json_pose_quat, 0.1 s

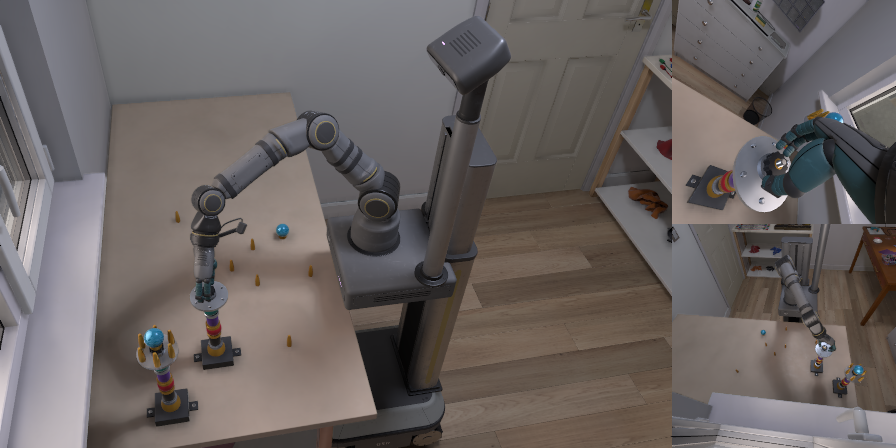R 520 206 277, 0 -3 -100, 32 95 -2, 37, tips 12 14 104, 20 64 105, 5 64 105. Base. Camera 467 1190 1453, -17 -69 -70, -98 19 5
{"arm": {"position": [0.520, 0.206, 0.277], "rotation": [0.003, 0.162, 0.987, -0.012], "gripper": 0.037, "thumb": [0.012, 0.014, 0.104], "index": [0.020, 0.064, 0.105], "middle": [0.005, 0.064, 0.105]}, "base": [0.000, 0.000, 0.000]}

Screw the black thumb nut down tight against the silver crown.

{"arm": {"position": [0.522, 0.204, 0.277], "rotation": [-0.002, -0.134, 0.991, -0.001], "gripper": 0.028, "thumb": [0.012, 0.020, 0.104], "index": [0.020, 0.059, 0.105], "middle": [0.005, 0.060, 0.105]}}
